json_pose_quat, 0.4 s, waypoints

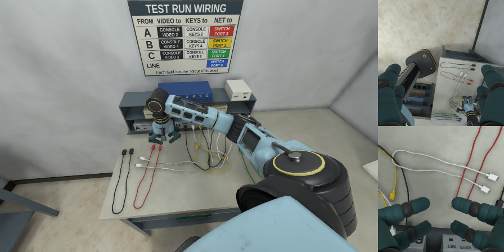R 494 -214 151, 0 0 -100, 46 89 0, 25, tips 19 -21 109, 19 20 109, -19 20 109, -19 -21 109. L 501 275 574, 0 0 -100, 91 -43 0, 112, tips 19 66 131, 19 -66 131, -19 -66 131, -19 66 131. Base. Head -38 45. Camera 119 -52 646, 56 -44 -71, -62 -79 0
{"right": {"position": [0.494, -0.214, 0.151], "rotation": [0.001, -0.237, -0.972, 0.002], "gripper": 0.025, "thumb": [0.019, -0.021, 0.109], "index": [0.019, 0.020, 0.109], "middle": [-0.019, 0.020, 0.109], "ring": [-0.019, -0.021, 0.109]}, "left": {"position": [0.501, 0.275, 0.574], "rotation": [0.000, 0.844, 0.536, -0.001], "gripper": 0.112, "thumb": [0.019, 0.066, 0.131], "index": [0.019, -0.066, 0.131], "middle": [-0.019, -0.066, 0.131], "ring": [-0.019, 0.066, 0.131]}, "base": [0.000, 0.000, 0.000], "head": [-0.664, 0.785]}

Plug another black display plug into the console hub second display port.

{"right": {"position": [0.494, -0.212, 0.151], "rotation": [0.000, -0.236, -0.972, 0.002], "middle": [-0.019, 0.021, 0.109]}, "left": {"position": [0.501, 0.277, 0.574], "rotation": [0.001, 0.844, 0.536, -0.001]}, "base": [0.000, 0.000, 0.204]}
